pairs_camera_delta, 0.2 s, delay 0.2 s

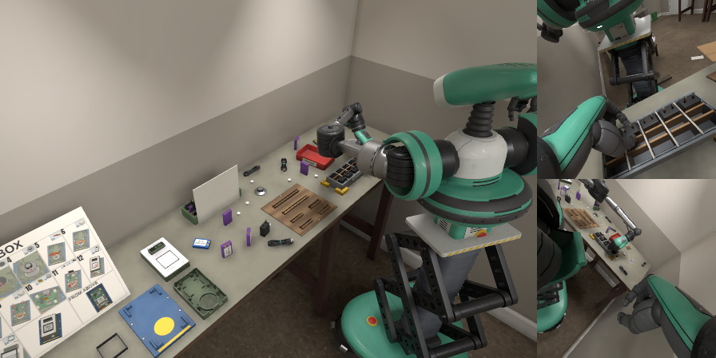R 866 -211 1298, 0 78 63, -87 -30 38, 3, tips 15 34 124, 16 60 125, 6 43 74, -10 40 66, -22 39 60. L 386 -65 1553, -12 89 45, -72 -39 57, 7, tips 16 -32 124, 15 -61 125, 7 -46 63, -10 -43 56, -22 -42 51. Base. Camera 964, 0 -78 -62

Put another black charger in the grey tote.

R: position x=+0 y=+0 z=+0 rotation rx=-0.1 ry=+0.0 rz=+0.0 grip=-1 thumb thumb_x=+0 thumb_y=+1 thumb_z=+0 index index_x=+0 index_y=+0 index_z=+0 middle middle_x=+0 middle_y=+0 middle_z=+0 ring ring_x=+0 ring_y=+0 ring_z=+0 little little_x=+0 little_y=+0 little_z=+0 | L: position x=+0 y=+0 z=+0 grip=+1 thumb thumb_x=+0 thumb_y=+1 thumb_z=+0 index index_x=+0 index_y=-1 index_z=+0 middle middle_x=+0 middle_y=+1 middle_z=+1 ring ring_x=+0 ring_y=+0 ring_z=+0 little little_x=+1 little_y=+0 little_z=+1 | base forward=+0 left=+0 turn_left=+0.0
